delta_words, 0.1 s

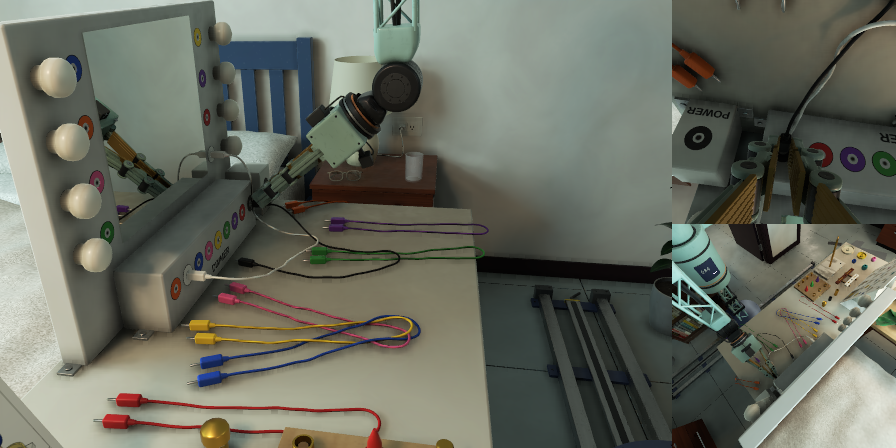R -147 396 1045, -75 65 14, -18 0 -98, 12. Camera 479, -1 41 91, 100 2 0

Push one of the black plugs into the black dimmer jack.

R left 10 away 2 tipleft 1 close 12
